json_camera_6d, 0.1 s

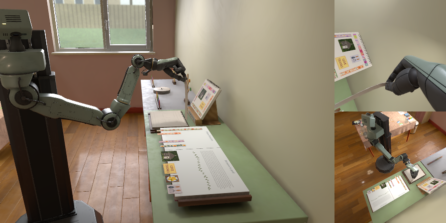R 89 -181 1325, 71 70 2, 68 -69 27, 0, tips 19 50 149, 22 65 150, 8 54 76, -13 52 68. Base. Camera 559, 1 -94 -34
{"arm": {"position": [0.089, -0.181, 1.325], "rotation": [-0.204, 0.182, 0.962, 0.675, -0.685, 0.273], "gripper": 0.000, "thumb": [0.019, 0.050, 0.149], "index": [0.022, 0.065, 0.150], "middle": [0.008, 0.054, 0.076], "ring": [-0.013, 0.052, 0.068]}, "base": [0.000, 0.000, 0.000]}

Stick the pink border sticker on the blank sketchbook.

{"arm": {"position": [0.086, -0.195, 1.370], "rotation": [-0.349, 0.198, 0.916, 0.595, -0.708, 0.380], "gripper": 0.000, "thumb": [0.024, 0.061, 0.146], "index": [0.024, 0.055, 0.147], "middle": [0.008, 0.053, 0.077], "ring": [-0.013, 0.052, 0.068]}, "base": [0.000, 0.000, 0.000]}
